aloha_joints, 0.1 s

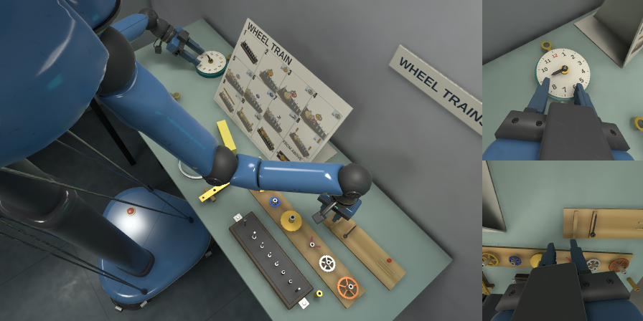R joints 80 24 81 0 -105 -62, 166 -703 77, 1 0 -100, -30 -95 0, 30. L joints -13 31 49 49 -66 -82, 622 -68 42, 13 -74 -66, -99 -17 0, 50. Torso joints 758. Base. Camera -202 -582 955, 44 18 -88, 36 -93 -1
[-0.229, 0.549, 0.848, 0.850, -1.155, -1.434, 0.53, 1.398, 0.413, 1.419, 0.006, -1.833, -1.091, 0.32, 0.758, 0.000, 0.000, 0.000]

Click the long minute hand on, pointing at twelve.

[-0.230, 0.552, 0.838, 0.848, -1.149, -1.438, 0.53, 1.454, 0.538, 1.214, 0.006, -1.754, -1.034, 0.32, 0.758, 0.000, 0.000, 0.000]
